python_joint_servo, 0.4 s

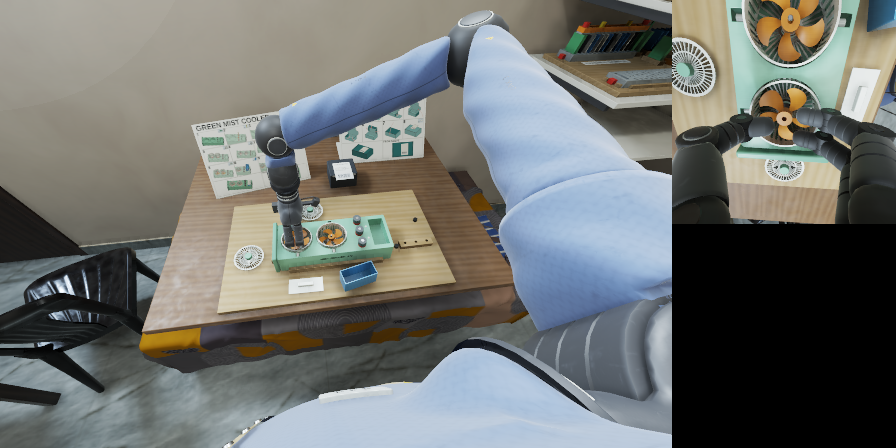R joints 96 26 -112 113 -70 -4 6, 665 -58 916, 3 -1 -100, -98 18 -3, 23, tips 0 -23 158, 15 23 160, -15 22 160. Torso joints 775. Base. Head -18 50. Camera 131 -28 1586, 61 -19 -77, -30 -95 0
arm.servo_j([1.682, 0.453, -1.956, 1.965, -1.228, -0.070, 0.101])
arm.gripper.move(0.023)
arm.move_thumb(0.000, -0.023, 0.158)
arm.move_index(0.015, 0.023, 0.160)
arm.move_middle(-0.015, 0.022, 0.160)
torso.move(0.775)
base.move(0.000, 0.000, 0.000)
head.move(-0.307, 0.867)

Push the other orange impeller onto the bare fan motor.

arm.servo_j([1.695, 0.461, -1.940, 1.958, -1.238, -0.022, 0.087])
arm.gripper.move(0.022)
arm.move_index(0.015, 0.021, 0.160)
head.move(-0.309, 0.867)
